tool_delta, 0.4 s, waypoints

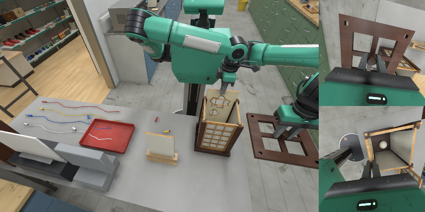R 263 494 537, 0 100 -1, -24 -1 -97, 6. L 389 477 279, -1 100 -1, -98 0 21, 27. Base. Camera 819, -6 73 68, 100 8 0

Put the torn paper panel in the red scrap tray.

R499500335500500500494 L500500500500500500473 B500500500
